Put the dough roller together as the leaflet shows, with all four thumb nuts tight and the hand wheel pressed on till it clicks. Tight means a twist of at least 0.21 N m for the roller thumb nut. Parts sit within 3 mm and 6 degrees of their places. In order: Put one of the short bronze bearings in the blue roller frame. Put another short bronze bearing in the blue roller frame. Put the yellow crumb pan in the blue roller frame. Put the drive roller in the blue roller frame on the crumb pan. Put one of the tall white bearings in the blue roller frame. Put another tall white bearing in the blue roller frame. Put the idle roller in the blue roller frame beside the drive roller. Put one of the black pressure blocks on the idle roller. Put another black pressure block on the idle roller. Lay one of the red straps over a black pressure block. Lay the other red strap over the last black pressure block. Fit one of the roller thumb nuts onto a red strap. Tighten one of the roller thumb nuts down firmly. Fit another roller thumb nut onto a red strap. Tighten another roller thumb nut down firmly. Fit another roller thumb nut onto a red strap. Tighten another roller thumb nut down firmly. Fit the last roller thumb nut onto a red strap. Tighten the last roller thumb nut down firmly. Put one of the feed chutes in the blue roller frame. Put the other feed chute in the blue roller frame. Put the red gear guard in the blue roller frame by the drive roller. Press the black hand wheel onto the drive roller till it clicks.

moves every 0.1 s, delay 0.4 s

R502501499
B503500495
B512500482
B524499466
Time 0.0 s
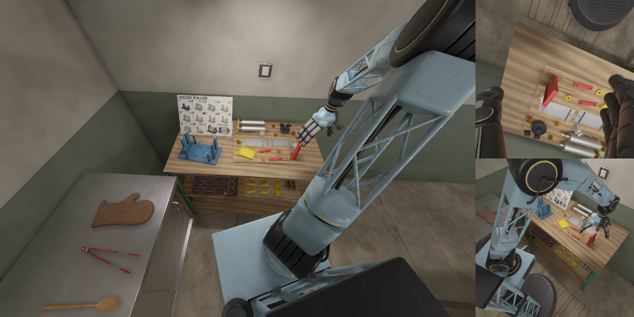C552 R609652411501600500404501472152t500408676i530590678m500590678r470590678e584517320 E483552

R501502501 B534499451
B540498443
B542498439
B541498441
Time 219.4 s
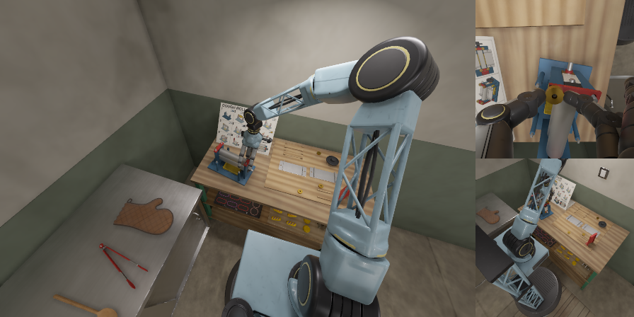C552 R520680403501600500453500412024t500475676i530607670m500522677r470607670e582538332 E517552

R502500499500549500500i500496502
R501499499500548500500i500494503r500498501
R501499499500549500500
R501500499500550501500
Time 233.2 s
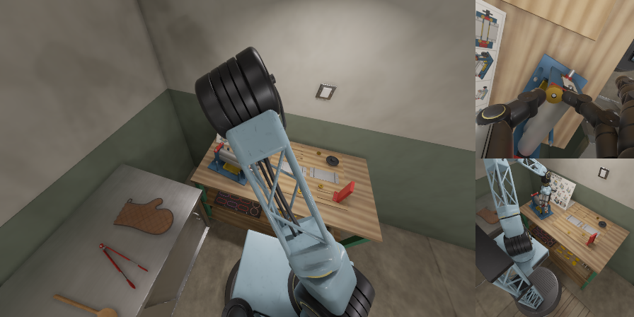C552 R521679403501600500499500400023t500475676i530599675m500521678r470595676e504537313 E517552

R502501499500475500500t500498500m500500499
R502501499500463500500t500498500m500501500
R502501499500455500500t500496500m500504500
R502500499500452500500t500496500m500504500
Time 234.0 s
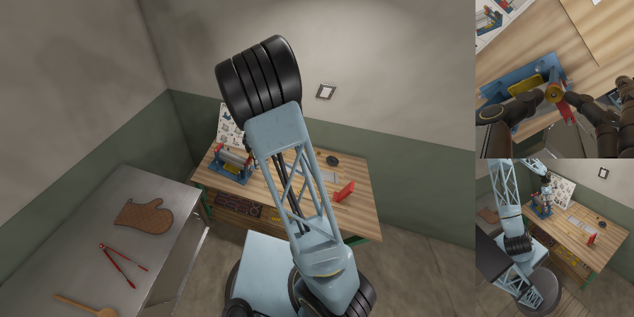C552 R521679403501600501560500420031t500471676i530599675m500525678r470595676e511533314 E517552

R502501500500451501500i500514490r500515489
R502500500500451501500i500510492r500512491
R502500500500451500500i500507494r500509493
R501501500500450500500
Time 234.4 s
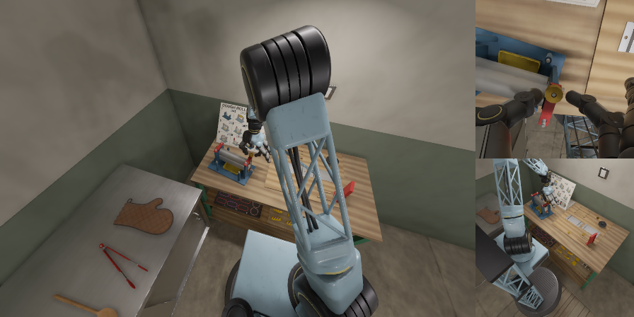C552 R521679403501600501598499482035t500469676i530612667m500527678r470609669e521530316 E517552

R501501500500450500500
R502500501499451501500i500501499r500501499
R502500500499451501500
R501501500500451500500
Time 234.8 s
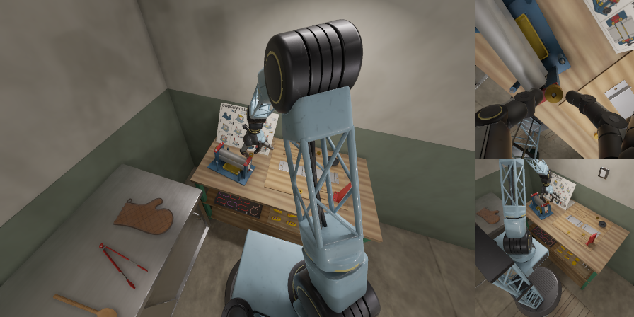C552 R521679403501600501584499554034t500470676i530623658m500527678r470623658e531528318 E517552

R501501500500451500500
R501501500500451500500
R501501500499451501500
R501501500499451501500
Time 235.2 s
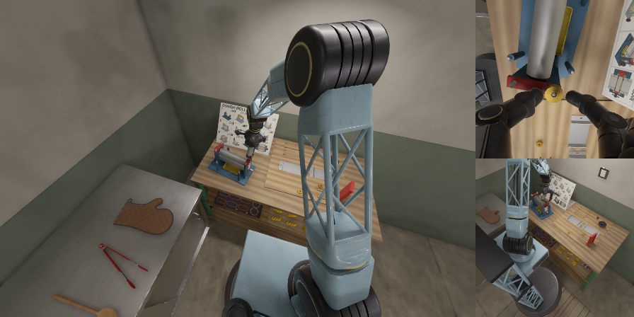C552 R521679403500600501525499597034t500470676i530624657m500527678r470624657e541528321 E517552

R501500500500451500500
R501500500500451500500
R500501499500451500500
R501501500500451501500
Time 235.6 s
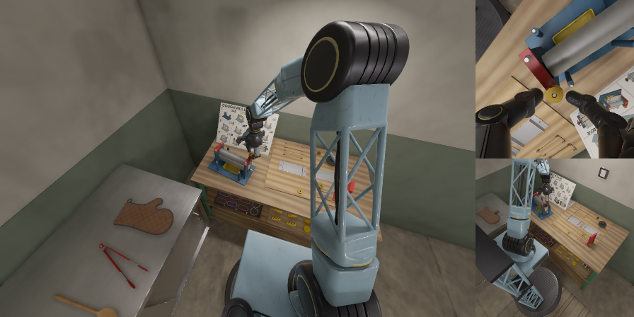C552 R521679403500600500453500588034t500470676i530625657m500527678r470624657e550528323 E517552

R501501499500451500500
R501501499500451500500
R500501499499451500500
R501501500499451500500
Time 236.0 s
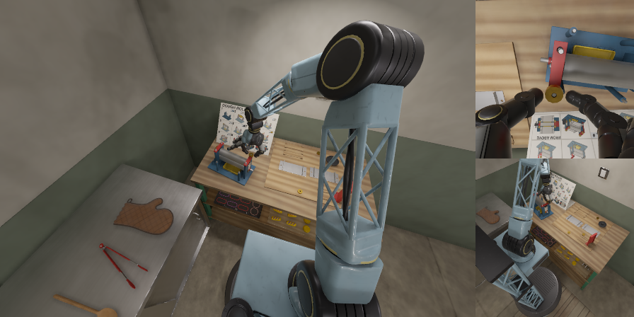C552 R521679403500600500405500533034t500470676i530625657m500528678r470624657e559529325 E517552

R501501499500451500500
R501500499500451501500
R501501498500451501500
R502501499500451500500
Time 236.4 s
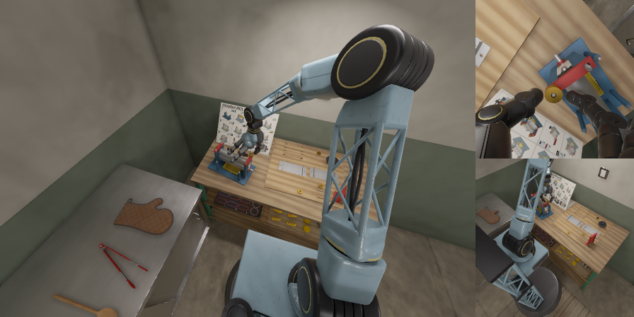C552 R521679403501600500408501460034t500470676i530625657m500528678r470624657e568532328 E517552

R501501499500451500500
R501501499500452500500
R502501499500453500500
R502501499500458500500
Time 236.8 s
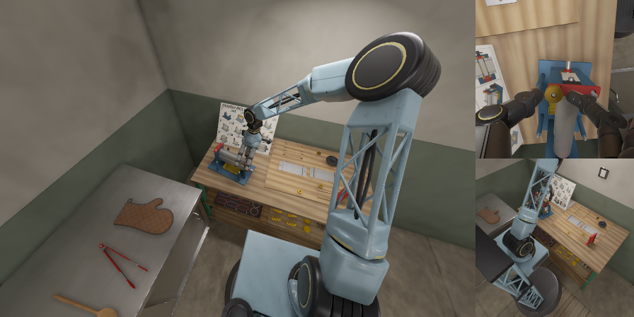C552 R521679403501600500460500408034t500470676i530625657m500528678r470624657e578536330 E517552

R501501499500464500500
R502501499500477500500
hold
R501500500
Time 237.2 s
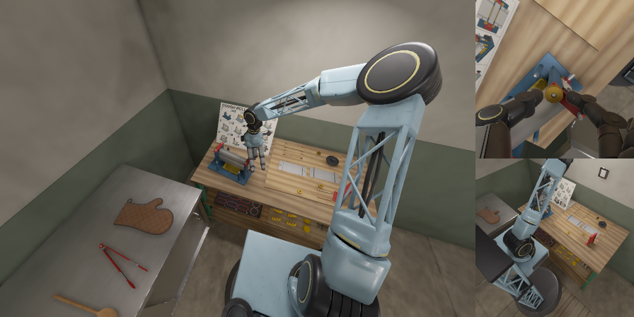C552 R521679403501600501530500405034t500470676i530625657m500528678r470624657e587541333 E517552

hold
hold
hold
R501501499
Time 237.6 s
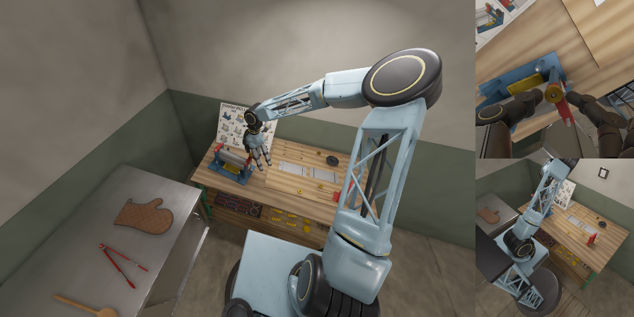C552 R521679403501600501555500417034t500470676i530625657m500528678r470624657e592543334 E517552

R501502499
R502502500
R502501500
hold
hold
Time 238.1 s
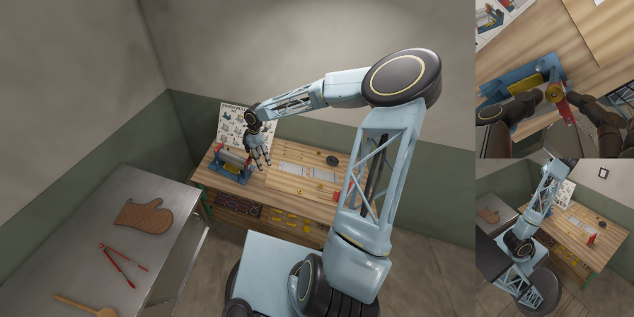C552 R521679403501600501555500416034t500470676i530625657m500528678r470624657e592543334 E517552

Rt500503500m500497500
R501500499499501501500t500505500m500495500
R501500499499502501500t500505500m500495500
R501501500500503501500t500502500m500495500
R501501499500504500500t500500499m500495500
R501501499500505500500t500503499i500499501m500496499r500499501
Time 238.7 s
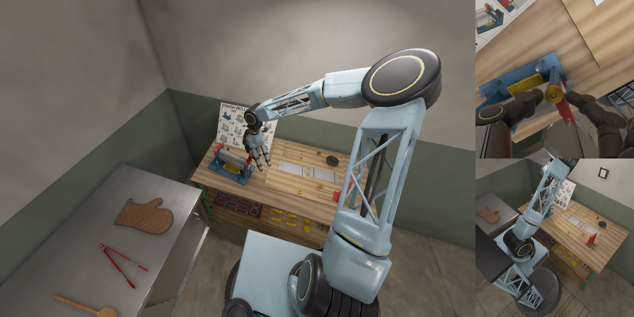C552 R521679403501600501555500416031t500471676i530625657m500526678r470624657e592544334 E517552

R501501500500510500500t500508498i500495505m500492497r500495505
R501501500500518500500t500511497i500493506m500487495r500493506
R501500500500527500500i500493506r500493506
R501500500500538500500i500492506r500492506
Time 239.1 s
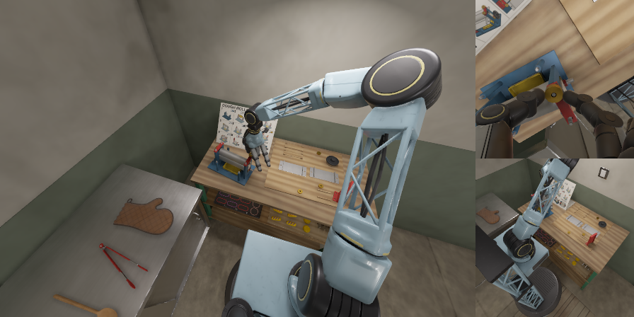C552 R521679403500600500551500414027t500473676i530625657m500523679r470624657e592544334 E517552

R501500500500545500500i500492506r500492506
R501500500499548500500i500492506r500492506
R501500500499548500500i500492505r500492505
R502500499500548500500t500509497i500493504r500493504
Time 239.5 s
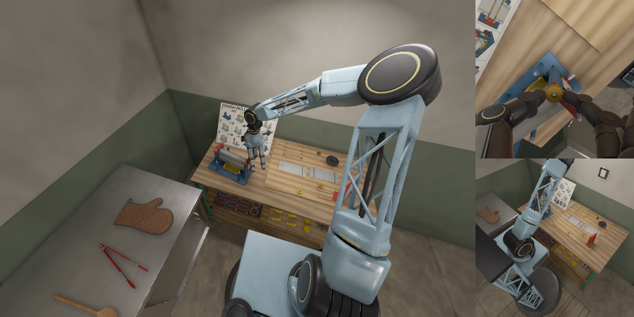C552 R521679403500600500520500402024t500474676i530618663m500522678r470617663e589541333 E517552

R502500499500549500500
R502500499499550500500i500494503r500494503
R502500499499550500500i500494503r500494503
R502500499500550500500i500494503r500494503
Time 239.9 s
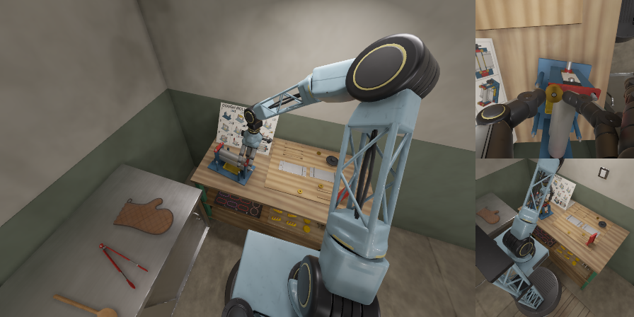C552 R520679403500600499450500413024t500474676i530607670m500522678r470607671e579536331 E517552

R502500499500550500500i500495502r500495502
R502500499499549500500i500496502r500496502
R501500499499549500500
R501500498500550500500
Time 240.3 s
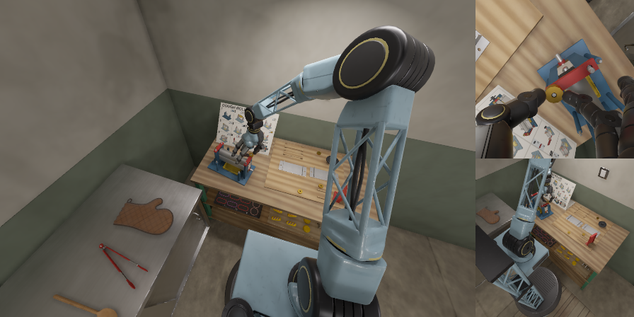C552 R521679403499600499404499470024t500474676i530600674m500522678r470600674e570533328 E517552

R501500498500550500500
R501500498499550500500
R501500498499550500500
R500500498500550500500
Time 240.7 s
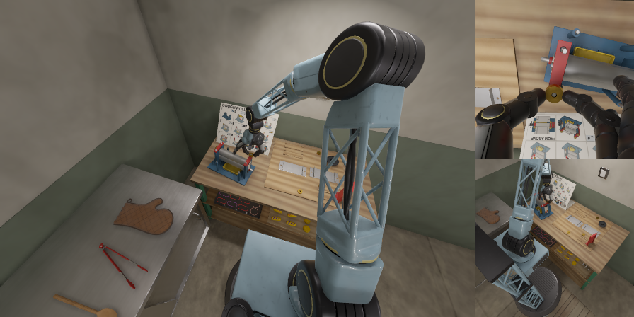C552 R521679404499600500410499543024t500474676i530596676m500522678r470596676e561530326 E517552

R500500498500549500500
R500500498500549500500
R500500499499550500500
R500500499499550500500
